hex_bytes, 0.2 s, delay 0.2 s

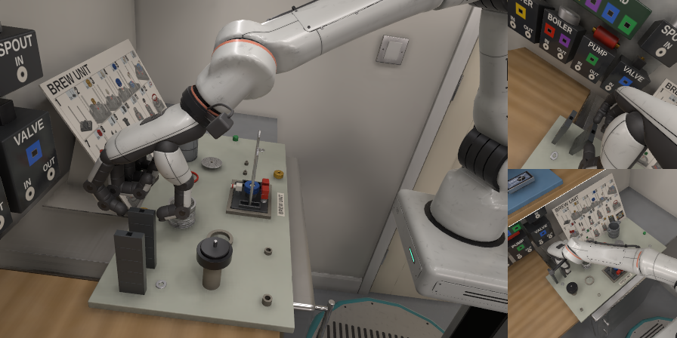R -133 373 445, 0 100 -8, -100 0 4, 27, tips 23 33 155, 23 100 156, 9 62 105, -14 57 94, -30 56 85. Base. Camera 1342, 6 51 86, 99 -12 0

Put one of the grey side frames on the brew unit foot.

800800800800800800D9E7FD7F47FC7FE7E88008008008008017FF7F2800800800800800800
